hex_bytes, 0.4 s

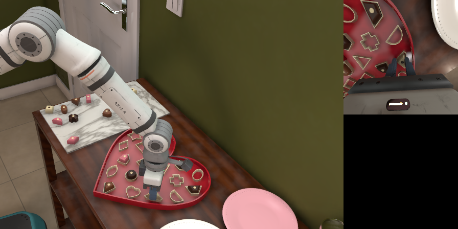R 13 848 680, 0 100 -1, -16 0 -99, 23. Base. Camera 1657, 5 63 78, 100 -8 0

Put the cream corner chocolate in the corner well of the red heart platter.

807801801800800800A84800800800
